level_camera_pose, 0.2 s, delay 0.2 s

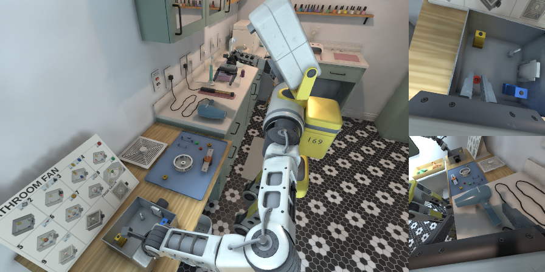R 117 532 1193, -44 57 -69, -85 0 53, 110. L -211 712 252, -45 86 23, 44 0 90, 16. Base. Camera 773, 0 64 76, 100 0 0
R529633548456557431415500553110 L447678313455586523544500590016 B500500500

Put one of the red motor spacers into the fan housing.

L447680313455586523544500590000
